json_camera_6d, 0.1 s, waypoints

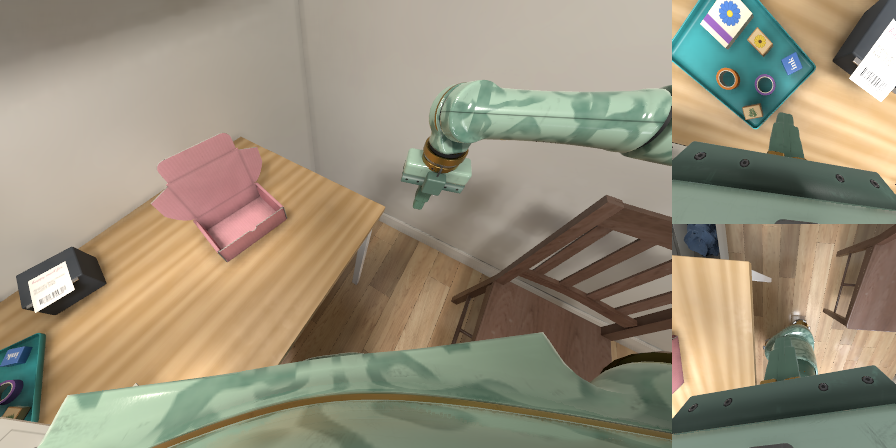R 185 -48 500, 0 54 84, 96 24 -15, 0. L -644 268 386, -17 48 86, 45 -74 50, 0. Base. Head -6 57. Camera 602, 0 -55 -83
{"right": {"position": [0.185, -0.048, 0.500], "rotation": [0.283, -0.805, 0.522, 0.959, 0.237, -0.154], "gripper": 0.000}, "left": {"position": [-0.644, 0.268, 0.386], "rotation": [-0.876, -0.473, 0.091, 0.451, -0.739, 0.500], "gripper": 0.000}, "base": [0.000, 0.000, 0.000], "head": [-0.113, 0.987]}

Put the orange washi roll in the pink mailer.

{"right": {"position": [0.185, -0.048, 0.500], "rotation": [0.280, -0.805, 0.523, 0.960, 0.235, -0.152], "gripper": 0.000}, "left": {"position": [-0.675, 0.292, 0.376], "rotation": [-0.908, -0.416, 0.043, 0.378, -0.771, 0.513], "gripper": 0.000}, "base": [0.000, 0.000, 0.000], "head": [-0.113, 0.987]}
